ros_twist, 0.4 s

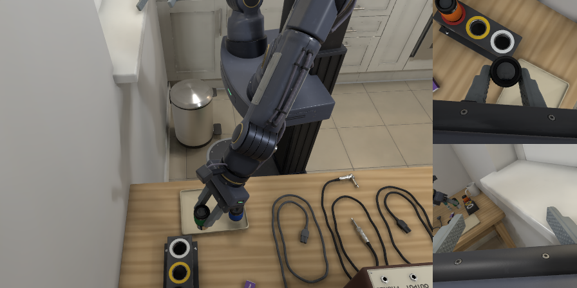R 381 -93 1112, 53 82 -21, 77 -57 -28, 110. L 369 549 935, 50 14 -86, 28 -96 0, 37. Camera 425 906 1612, -15 -63 -77, -97 23 0

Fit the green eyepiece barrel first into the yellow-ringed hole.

right_twist: {linear: {x: 0.001, y: 0.000, z: 0.000}, angular: {x: 0.00, y: 0.00, z: 0.00}}
right_gripper: {position: 0.110}
left_twist: {linear: {x: 0.143, y: 0.162, z: -0.052}, angular: {x: 0.00, y: 0.00, z: 0.43}}
left_gripper: {position: 0.026}
